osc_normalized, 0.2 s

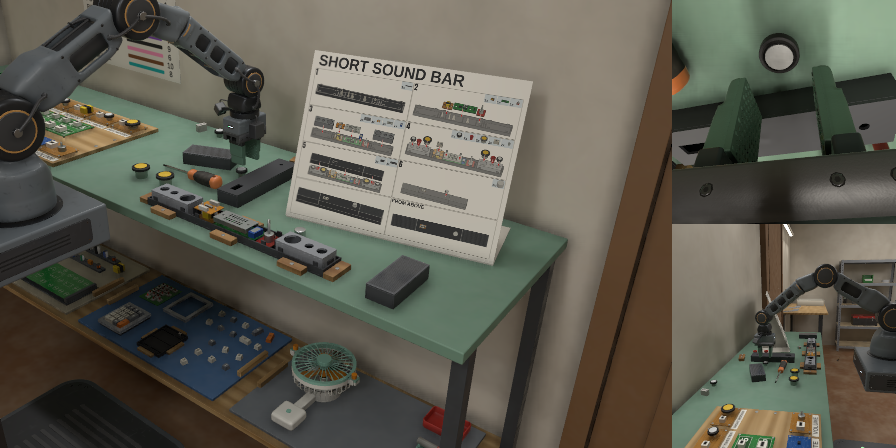R 610 -57 57, -1 0 -100, 100 2 -1, 39. Base. Camera -519 -1153 695, 72 52 -46, 60 -80 4

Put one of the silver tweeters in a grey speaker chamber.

[-0.005, 0.021, -0.033, 0.000, 0.000, 0.000, 0.18, 0.000, 0.000, 0.000]
